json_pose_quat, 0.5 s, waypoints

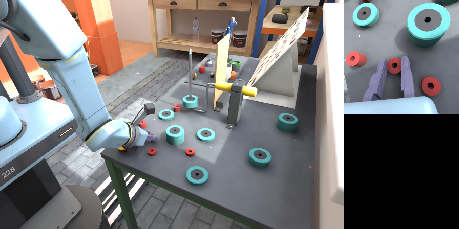R 446 241 16, 21 75 -63, 96 -28 -1, 25. Camera 759 -153 452, -42 70 -58, 87 48 -5
{"arm": {"position": [0.446, 0.241, 0.016], "rotation": [0.262, -0.722, -0.541, -0.343], "gripper": 0.025}}

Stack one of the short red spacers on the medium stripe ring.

{"arm": {"position": [0.448, 0.248, 0.074], "gripper": 0.000}}
